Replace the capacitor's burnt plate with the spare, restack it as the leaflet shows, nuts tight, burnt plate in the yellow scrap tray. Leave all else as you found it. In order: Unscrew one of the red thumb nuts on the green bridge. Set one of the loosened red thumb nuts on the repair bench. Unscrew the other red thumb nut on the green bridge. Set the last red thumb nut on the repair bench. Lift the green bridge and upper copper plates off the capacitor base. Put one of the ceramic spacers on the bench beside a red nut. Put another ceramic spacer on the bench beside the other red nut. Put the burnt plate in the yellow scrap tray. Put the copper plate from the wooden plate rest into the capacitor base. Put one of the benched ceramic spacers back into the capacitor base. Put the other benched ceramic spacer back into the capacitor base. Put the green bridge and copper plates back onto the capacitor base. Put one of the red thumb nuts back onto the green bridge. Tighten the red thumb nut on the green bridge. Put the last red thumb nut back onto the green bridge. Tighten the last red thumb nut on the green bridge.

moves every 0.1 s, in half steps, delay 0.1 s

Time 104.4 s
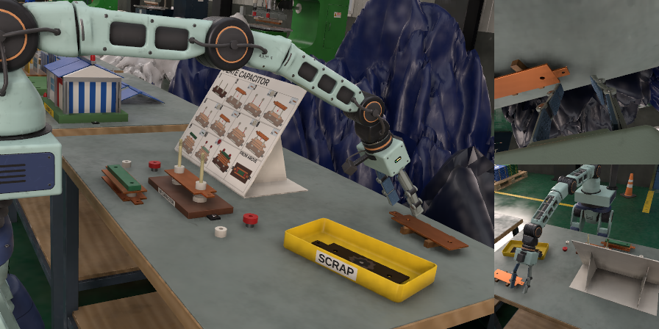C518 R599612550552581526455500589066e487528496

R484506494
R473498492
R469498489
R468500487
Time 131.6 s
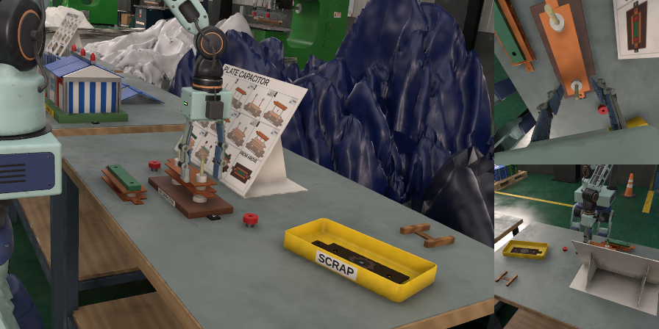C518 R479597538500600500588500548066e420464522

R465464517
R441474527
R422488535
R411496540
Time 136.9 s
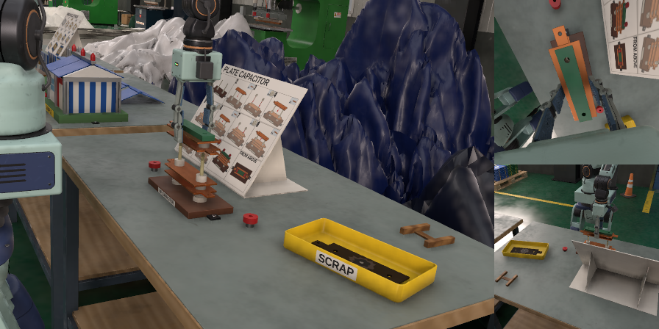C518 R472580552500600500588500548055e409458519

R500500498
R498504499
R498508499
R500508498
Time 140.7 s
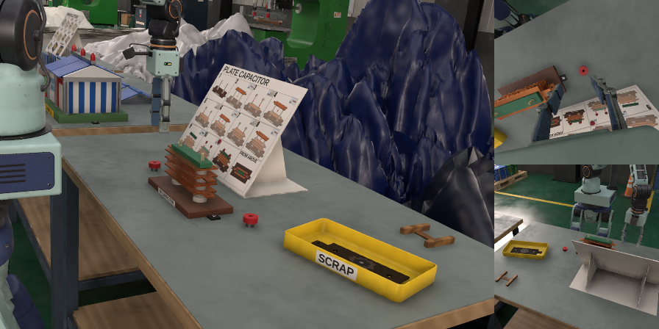C518 R447589594500600499445501583066e411474531

R493586512502436501500e522542523
R500560502502460500500
R500536500502476500500
R502514500
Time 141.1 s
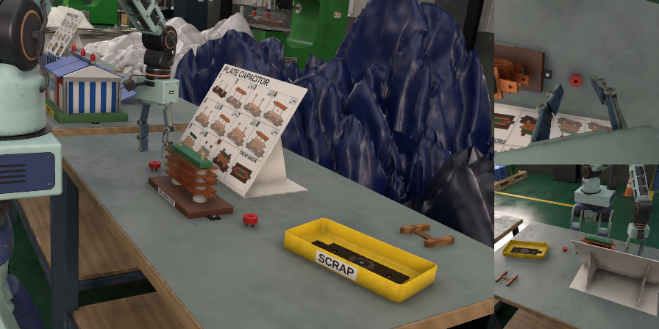C518 R446605597500600499415500553066e415481535

hold
hold
R500514500500502500477
R500530500
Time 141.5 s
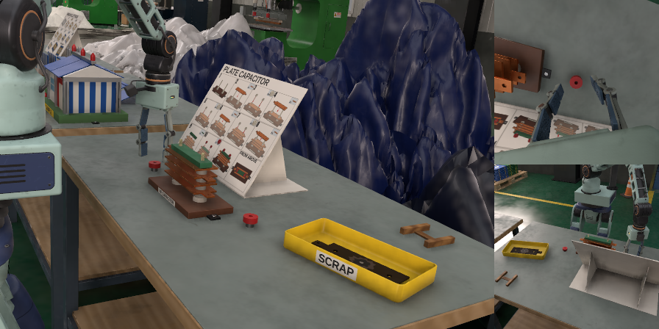C518 R446606597500600500414500551066e415482536

R500536500
R500530500
R502518500
hold
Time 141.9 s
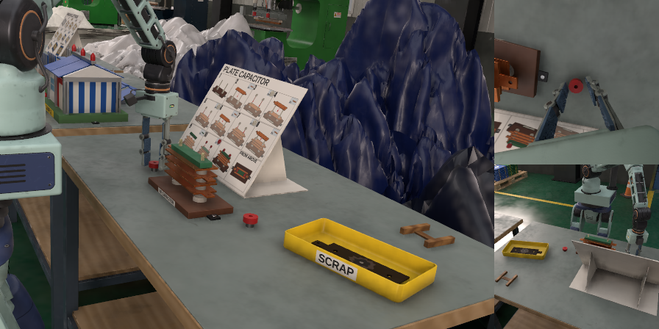C518 R446613597500600500414500551043e416486538

hold
hold
R500500498502500500460
R500500500500500500460
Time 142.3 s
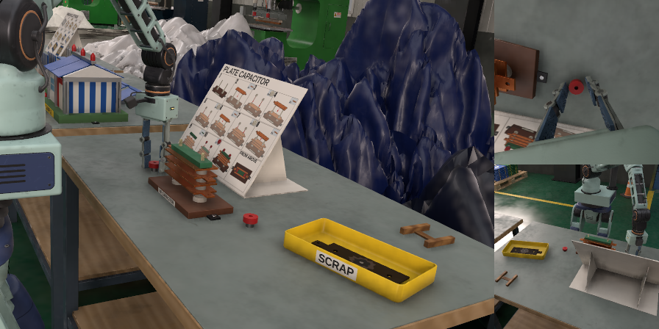C518 R446613596500600500414500552043e416485538

R500500500500500500460
R500500500500500500463
hold
hold
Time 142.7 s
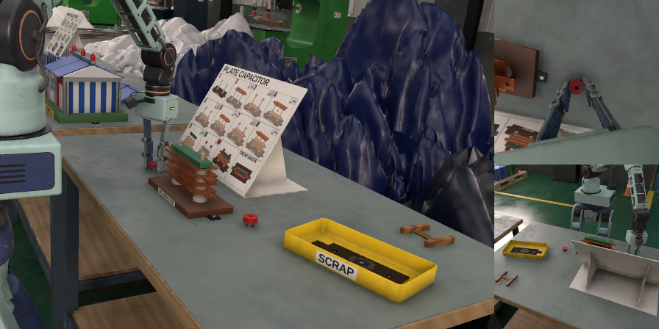C518 R446613596500600500414500552028e416485537

R500492500500492500500
R500478500500476500500
R503458495500452500500
R505438488500426500500
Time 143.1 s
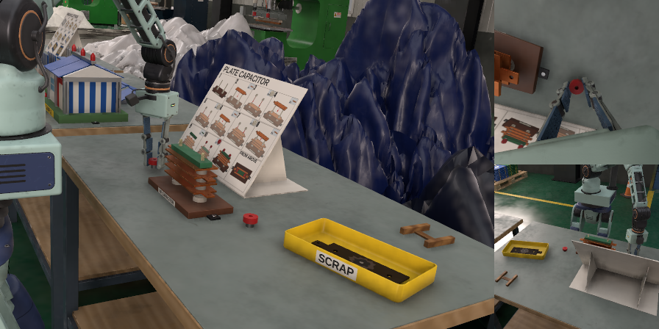C518 R446609596500600501406500535028e418481535

R512426481500406500500
R518424471498396499500e528442454
R524430461498394499500e529444450
R527434450498392500500e535444442
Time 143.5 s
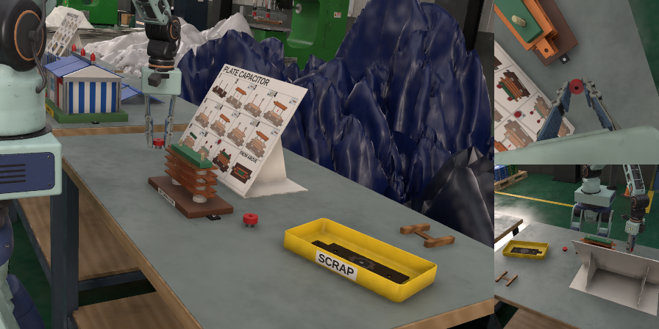C518 R450593590500600501408501461028e424468525

R533440441498392500500
R539444433498390499500
R542446428498388499500
R542448428498390500500
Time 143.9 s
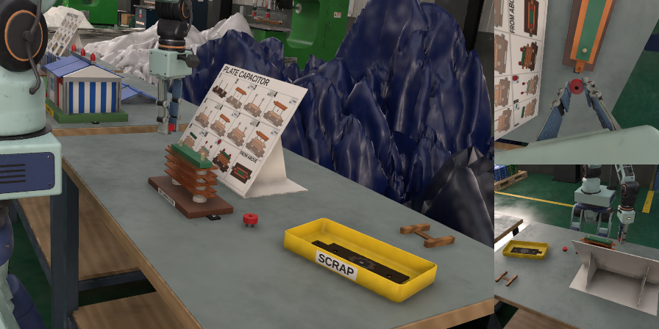C518 R458580576501600501466501406028e433457510

R538464435498392500500
R530490447498396500500
R519512467498412500500
R511522485500438500500
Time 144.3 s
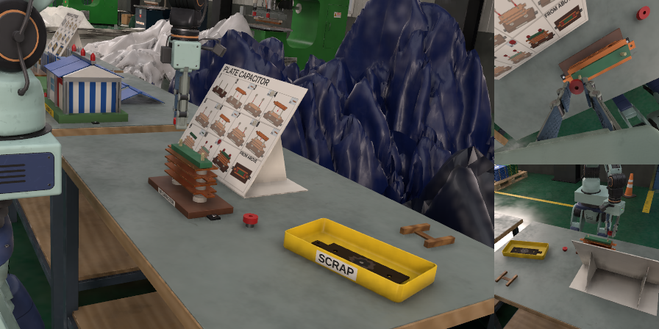C518 R465577565500600500540500408028e441453500

R503520495500464498500
hold
hold
R500500500
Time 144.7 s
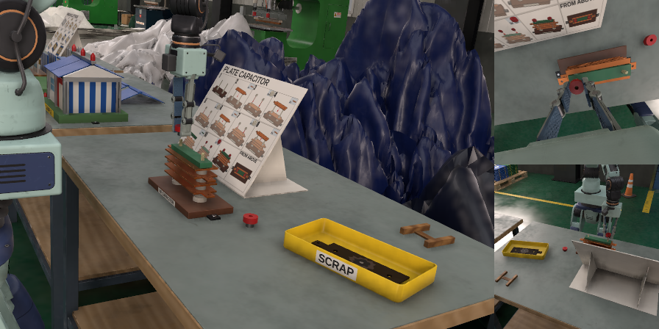C518 R465579564500600500554500416028e442454500

hold
R500504500500500502500
R500506500e497502505
R500510500
R498512500
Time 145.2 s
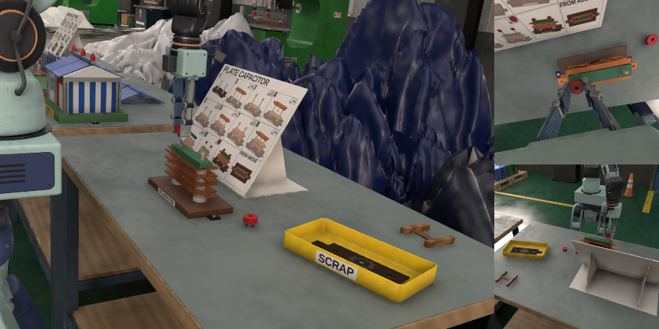C518 R465580564499600500554501416028e442455500

R500514500
R500512500
R500510500
hold
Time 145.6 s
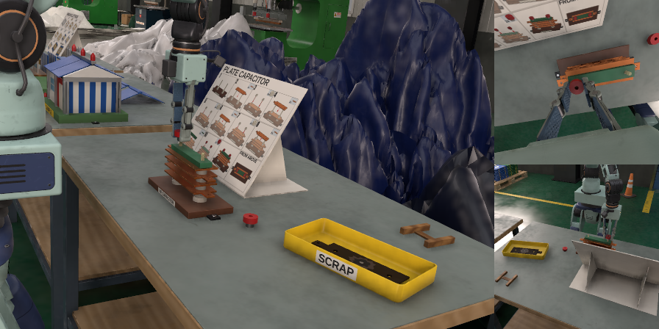C518 R465583564499600500554500416028e443456502

hold
hold
R500506500
R500512500500506500500
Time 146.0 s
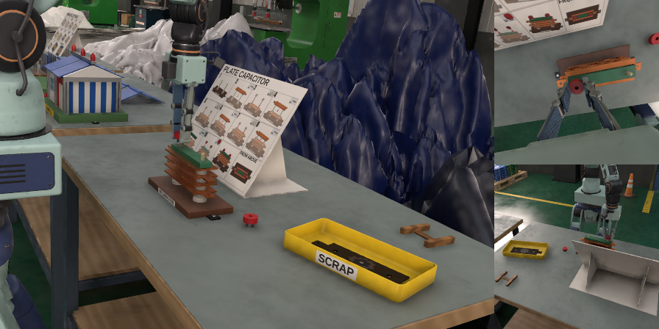C518 R465584564500600500554500416028e443456502

R500510500500540500500
R500504500500578500500
R500504500500602500500
R500504498500614500500
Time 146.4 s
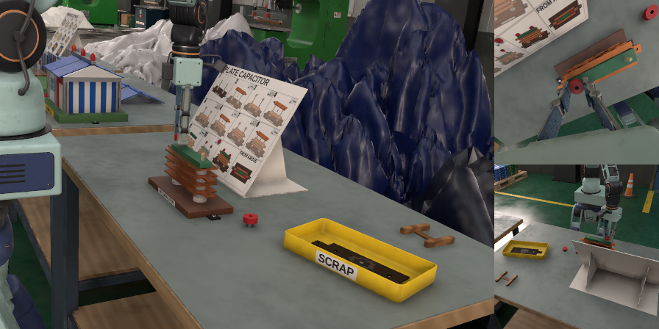C518 R465585564500600500508500400028e439456504

R500504498500614502500
R500504498500618502500
R500504498500618502500e464500521
R500504498500616502500
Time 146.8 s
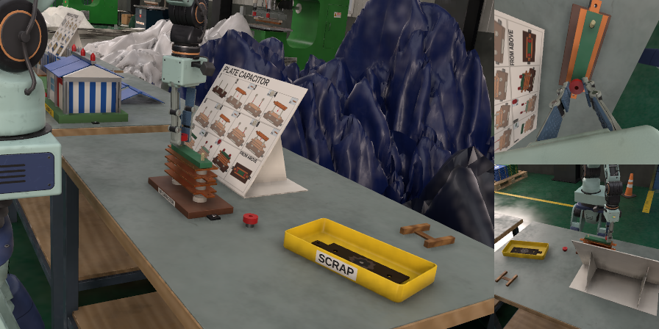C518 R465585564500600500430500429028e433456508

R500504498500616500500
R500504498500616500500
R500504498500618502500
R500504498500618502500
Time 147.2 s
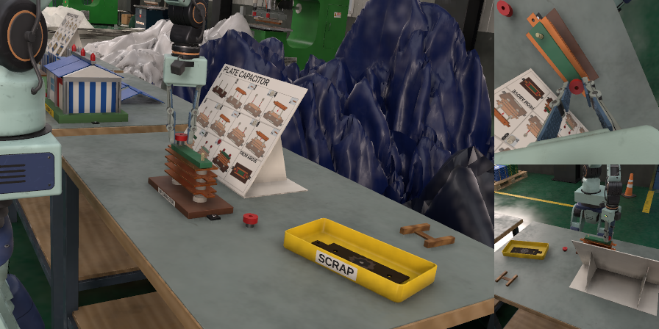C518 R465585564500600500400500507028e426456512

R500504498500616502500
R500504498500618502500e464508523
R500504498502614501500
R500504498502616501500
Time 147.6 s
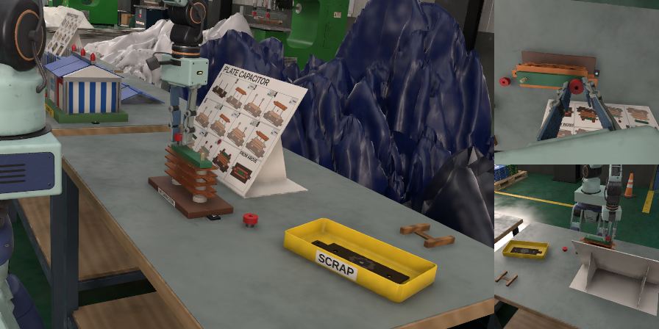C518 R465585564500600500440500580028e419458516

R500504498500618502500
R500504498500616502500
R500504498502616501500
R500504498502616501500e464518521
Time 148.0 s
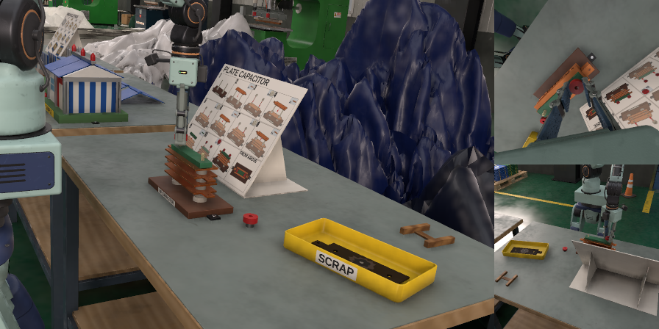C518 R465585564500600500522500598028e412460520

R500504498502616501500
R500504498502616500500
R498504499500614500500
R498504499500618500500
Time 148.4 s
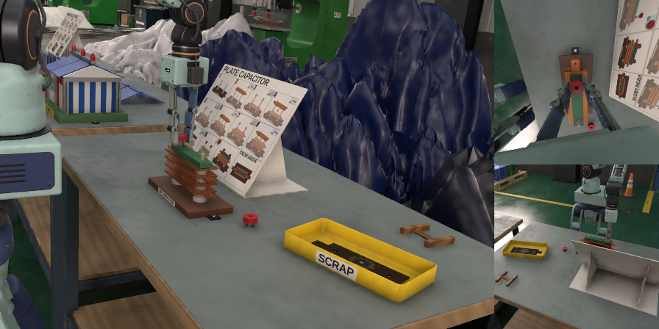C518 R465585564500600500588500548028e405465525

R498504499502610500500
R498504499502598500500e470526520
R498504499500560500500
R498504499500524500500
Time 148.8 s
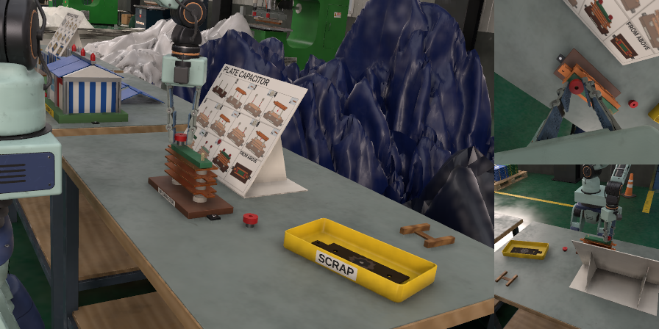C518 R465585564500600500599500484028e399469528

hold
hold
R498504499500500500515
hold
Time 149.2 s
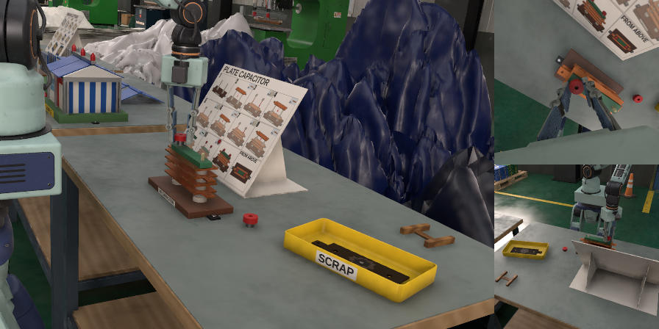C518 R465585564500600500598500482029e399470529

hold
hold
R500498500500492500500
R500500500500460500500
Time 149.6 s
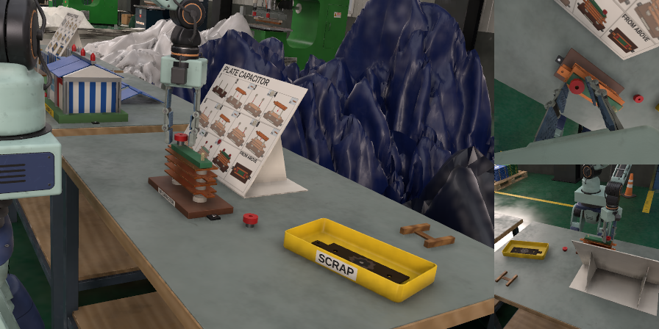C518 R465585564500600500599500484043e399470528

R502500500500424500500
R502498500500402500500
R500498502500394500500
R500500500500390500500e528480481
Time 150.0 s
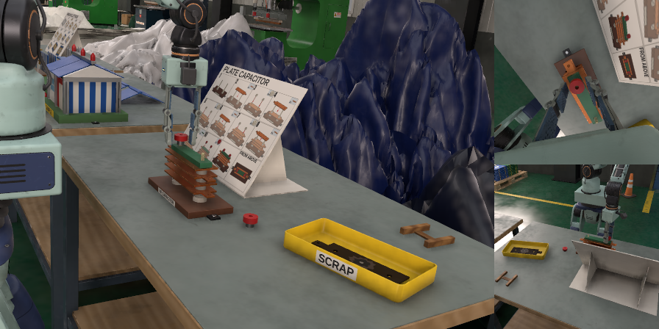C518 R465585564500600500588500548043e405465525

R500500500500388500500
R500500500500392500500
R500498502500388500500
R500500500500388500500
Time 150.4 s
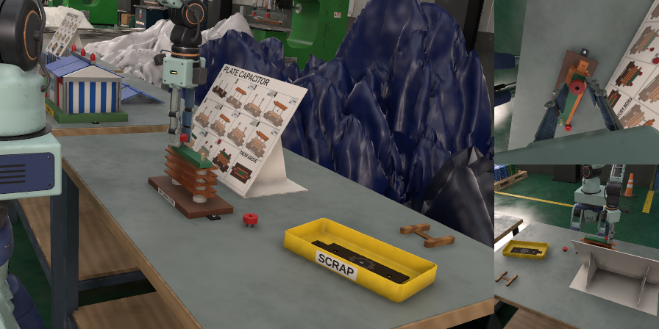C518 R465585564500600500523500597043e412461520

R500500500500388500500e530486480
R500500500500388500500
R500500500500388500500
R502498500500390500500
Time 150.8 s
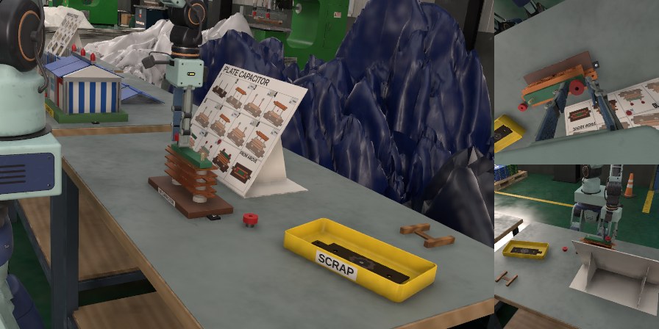C518 R465585564500600500443500582043e419458516

R502498500500390500500
R500500500500388500500e527492483
R500500500500388500500
R500500500500390500500
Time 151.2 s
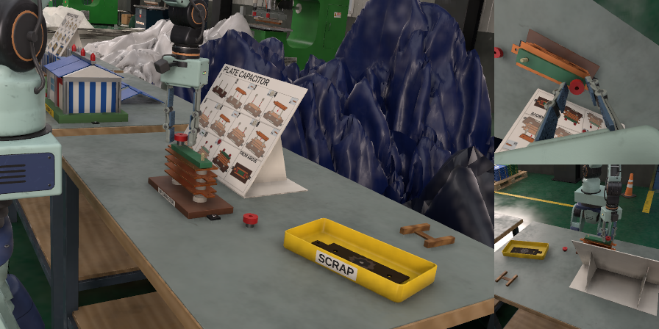C518 R465585564500600500401500513043e426456512

R500500500500388500500
R500500500500390500500
R500500500501390498500
R500500500502388500500e523498484
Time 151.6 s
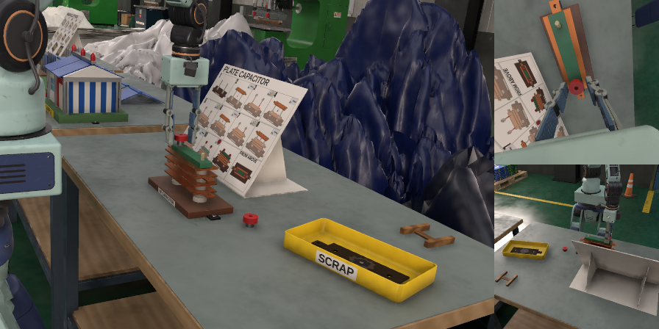C518 R465585564500600500424500435043e433455508

R500500498500388500500
R500500500500388498500
R500500500500392498500
R500500500500394500500
